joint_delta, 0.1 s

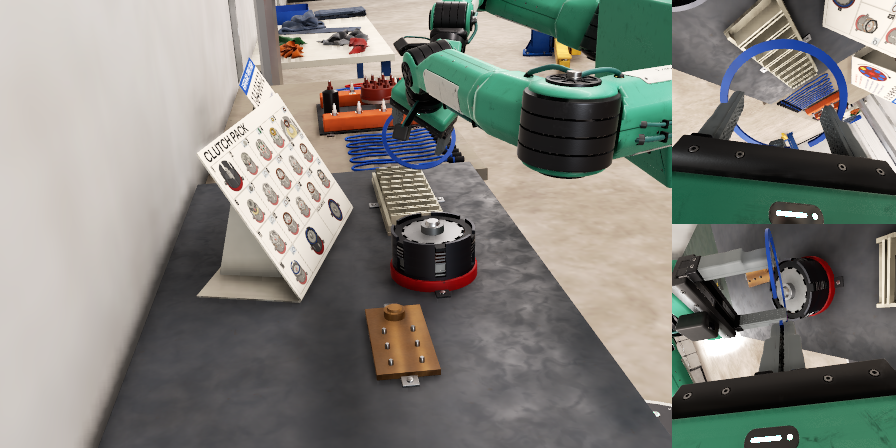R joints 113 60 -106 134 -82 38 -100, 463 -102 1114, 26 69 -68, -1 -70 -71, 2. L joints 94 33 -90 112 -76 47 -59, 507 -58 1084, 0 -70 -71, 71 -50 49, 85. Torso joints 642. Camera 699 1196 1450, -2 -92 -39, -100 5 -7

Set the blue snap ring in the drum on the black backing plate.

R500501500501499499500498 L500497497500495498503514
